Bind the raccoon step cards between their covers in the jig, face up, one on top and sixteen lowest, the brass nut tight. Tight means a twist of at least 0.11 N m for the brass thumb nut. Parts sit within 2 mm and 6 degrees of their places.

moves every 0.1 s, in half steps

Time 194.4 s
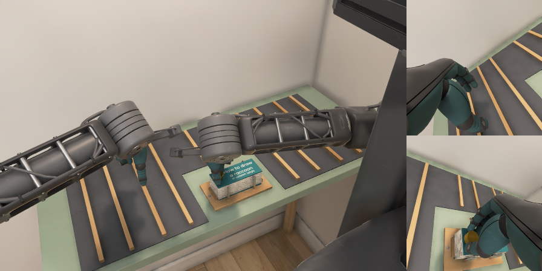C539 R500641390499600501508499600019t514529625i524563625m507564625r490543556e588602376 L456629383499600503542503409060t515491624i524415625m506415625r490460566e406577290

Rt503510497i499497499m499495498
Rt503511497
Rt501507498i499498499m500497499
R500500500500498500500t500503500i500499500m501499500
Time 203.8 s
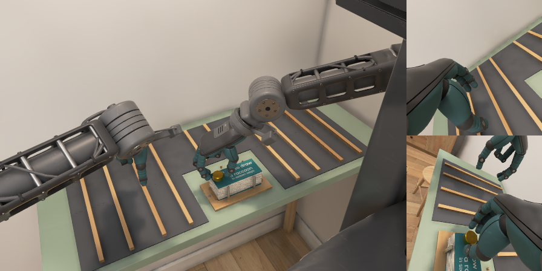C539 R499641389500600501400500502030t515524624i524570625m506570625r490540565e610571380 L456629383499600503542503409060t515491624i524415625m506415625r490460566e406576290

R501502498500432500500e492592500
R501504498500418500500e468602496
R501498498500406500500
R500502500500398500500
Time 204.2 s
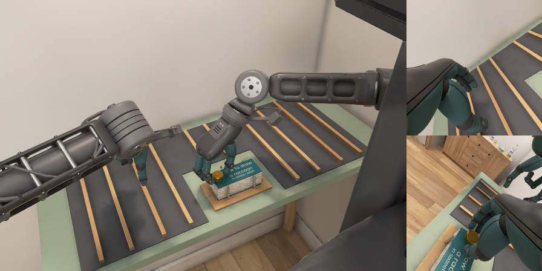C539 R500641389499600500419499441030t515524624i524570625m506570625r490540566e605589380 L456629383499600503542503409060t515491624i524415625m506415625r490460566e406576290

R498500499502394501500
R498502499503390499500
R498500499503390499500e381478486
R500498500503390499500
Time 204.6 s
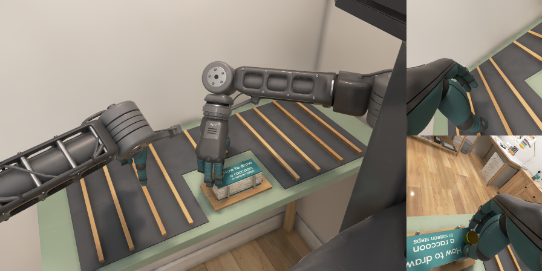C539 R500642389498600499482499402030t515524624i524570625m506570625r490540566e584590378 L456629383499600503542503409060t515491624i524415625m506415625r490460566e406576290

R501498503503390499500e386468470
R502500501503390497500
R500498500505392497500
R499498502505392497500e430468468
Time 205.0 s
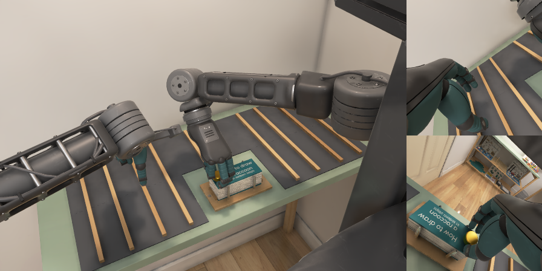C539 R500642389498600499547500411030t515524624i524570625m506570625r490540566e564585372 L456629383499600503542503409060t515491624i524415625m506415625r490460566e406576290

R501498503505396497500e453458477
R501498504505432497500
R501498503503472499500
hold
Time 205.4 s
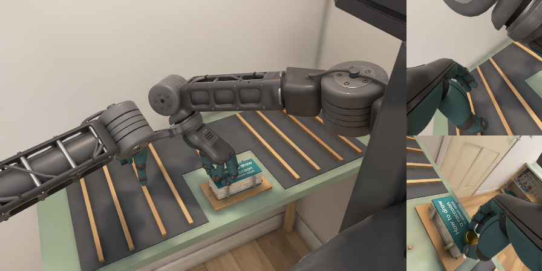C539 R500642389500600500583500444030t515524624i524570625m506570625r490540566e558580369 L456629383499600503542503409060t515491624i524415625m506415625r490460566e406576290

hold
Rt500504500i500496500m500495500
hold
Rt500504500m500495500
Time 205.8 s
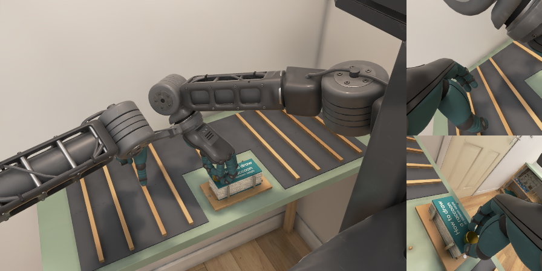C539 R500642389500600500583501444024t515527624i524566625m506565625r490540566e558580369 L456629383499600503542503409060t515491624i524415625m506415625r490460566e406577290

Rt500499500i500496500m500495500
Rm500495500
Ri500496500m500499500
Ri500496500
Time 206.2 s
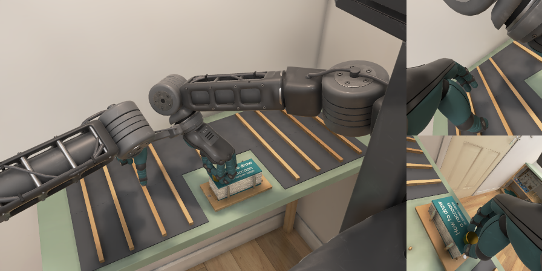C539 R500642389500600500583500444022t515525624i524563625m506563626r490540566e558580369 L456629383499600503542503409060t515491624i524415625m506415625r490460566e406577290

Ri500496500
Rt500504500i500499500m500497499
Rt501508499i499498499m500495499r500500498
R499500502500506500500t500505499i499499499m500496499r500500497
R500502500500532500500t500505499i499498499
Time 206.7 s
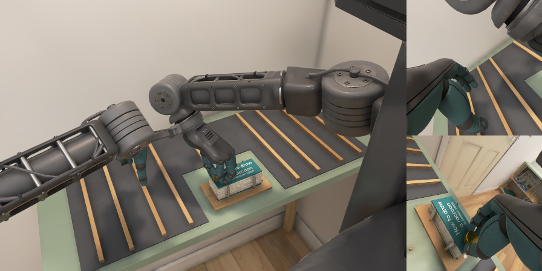C539 R500642389500600500581500441020t515527624i523563625m506563626r490540563e558580369 L456629383499600503542503409060t515491624i524415625m506415625r490460566e406577290

R500502500500564500500t500506498i500497499m500495498r500500497e518506510
R501502503500582500500r500500497
R499502502500586500500t501508498i500496499
R500502500499586502500t502509498i499496499m500494498r500500497
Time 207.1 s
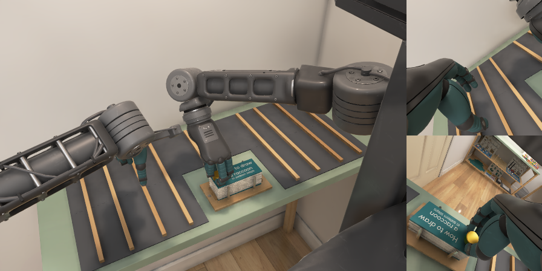C539 R500642389500600501537501407019t514527624i524562625m506562625r490540560e564582372 L456629383499600503542503409060t515491624i524415625m506415625r490460566e406576290

R500500500499586502500t502510498i499496499e576508532
R502500501499586502500r500501497
R502500501497586501500m499494497
R500502500497586501500e594502521
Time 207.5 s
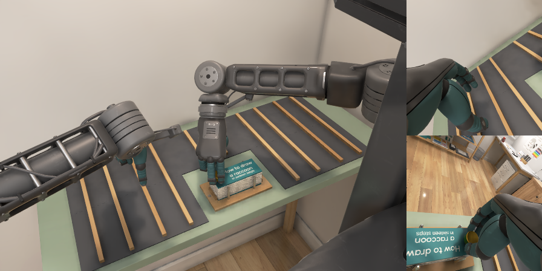C539 R500642389500600500478500402019t514528624i524562625m506562625r490541557e580584378 L456629383499600503542503409060t515491624i524415625m506415625r490460566e406577290

R500502500499586502500m500493497r499501499
R500500500499586502500
R502500501499586502500e587488509
R502500501499586502500t502510498r500501499
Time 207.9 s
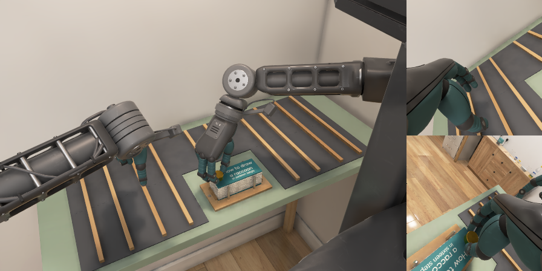C539 R500642389500600500432500426019t515528624i524562625m506562625r489542556e597583381 L456629383499600503542503409060t515491624i524415625m506415625r490460566e406577290

R502500501499586502500
R500500500499584502500e557458499
R500500500500580500500
R500500500502572501500e518422495
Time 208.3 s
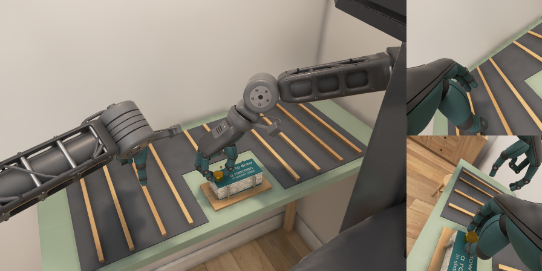C539 R500642389500600500403500477019t515528624i524562625m507562625r490543555e608574381 L456629383499600503542503409060t515491624i524415625m506415625r490460566e406577290

R501500498501564503500
R501500498499560502500
R501500498497558501500e495468496
R501502496498558499500e504508501
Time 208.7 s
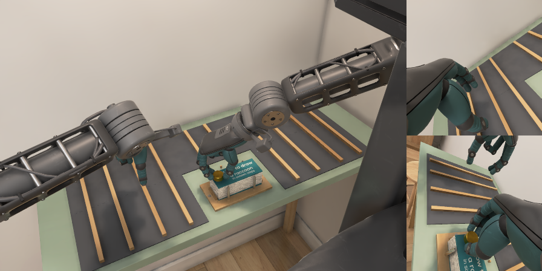C539 R500642389499600501403499524019t515528624i524562625m507562625r490543555e608562379 L456629383499600503542503409060t515491624i524415625m506415625r490460566e406577290

R501502498498562499500e505544506
R498502499500572500500
R498502499500580500500
R498502499500586500500
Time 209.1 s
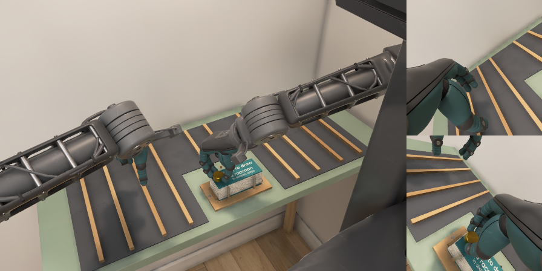C539 R500642389499600501427499569019t515528624i524562625m507562625r490543555e607568380 L456629383499600503542503409060t515491624i524415625m506415625r490460566e406576290

R500502500500588500500e442510503
R498502499501586498500
R498502499501586498500
R500502500501588498500e422514494
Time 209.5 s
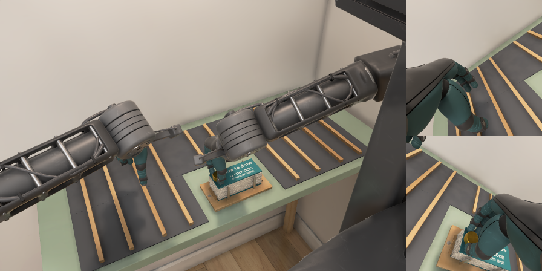C539 R499642390499600501472499596019t515528624i524562625m507562625r490543555e595571381 L456629383499600503542503409060t515491624i524415625m506415625r490460566e406577290

R500502500501580498500
R501502498499550497500
R501502498t503510497
hold
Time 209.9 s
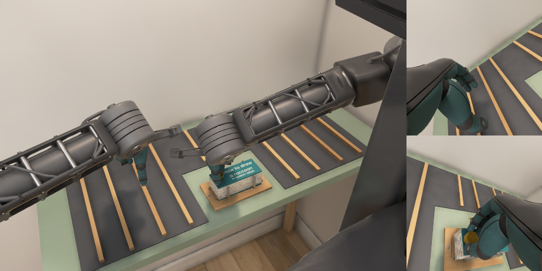C539 R500642390499600501508499600019t515527624i524562625m507562625r490543555e586573380 L456629383499600503542503409060t515491624i524415625m506415625r490460566e406576290

Rt503509498i499498499m499495498
R499500497500500500500t502507499
Rt502506499
Rt501503499i500499500m500498499
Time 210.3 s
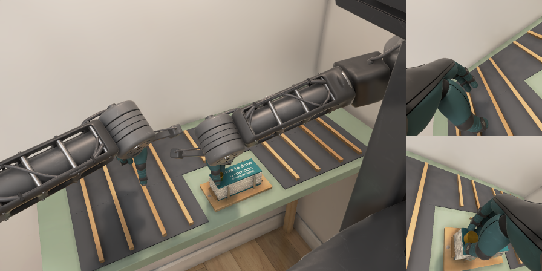C539 R500642389499600501508499600019t516528624i523563625m506562625r490543555e585573380 L456629383499600503542503409060t515491624i524415625m506415625r490460566e406576290

R500502500500496500500t500500499i500499500m501500500
R500502500500472500500t500498500i500502500m501502500
R500502500500434500500t500496500i500504500m500504500e555482507
R502500501500406500500t500496500
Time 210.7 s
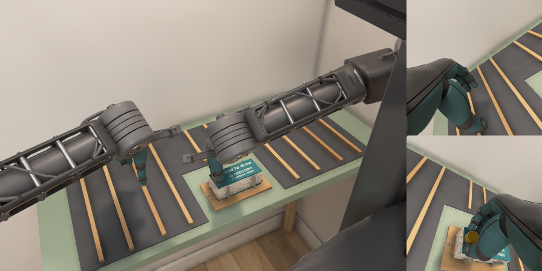C539 R499642389500600501487499599024t516525624i523565625m506565625r490543555e590571380 L456629383499600503542503409060t515491624i524415625m506415625r490460566e406576290

R501498503500394500500t500498500
R501498503500392500500i500503500m500504500r500498504e586488500
R499498502500394500500r500497506
R499498502499404502500r500498508e542470494
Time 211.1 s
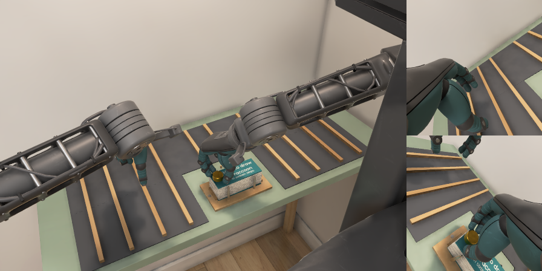C539 R499642389500600501418500558030t515523624i524569625m506569625r490540560e606569381 L456629383499600503542503409060t515491624i524415625m506415625r490460566e406576290

R499498502499420502500i500501500
R501496504499432502500r500500504
R499498502499436502500
R499498502499438502500r500500502
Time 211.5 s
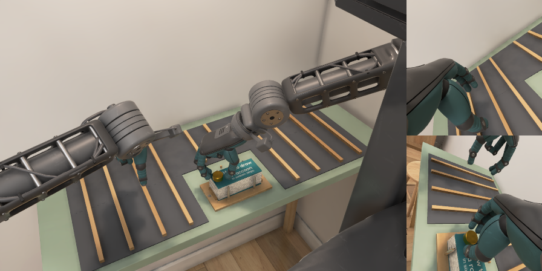C539 R499642389499600501401499512031t515523624i524569625m506570625r490540565e610566380 L456629383499600503542503409060t515491624i524415625m506415625r490460566e406576290

R497500501500438500500e505562504
R500502500500438500500e499586502 Le499502502
R501502498500428500500e488604498
R502502501501414498500e464592495
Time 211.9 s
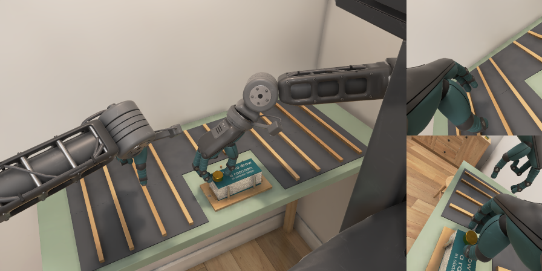C539 R499642389499600501404499473031t515523624i524569625m506570625r490540566e609581380 L456629383499600503542503409060t515491624i524415625m506415625r490460566e406577290

R500502500501402498500
R498500499500396500500
R498498499500392500500
R501500498501390498500e384490489
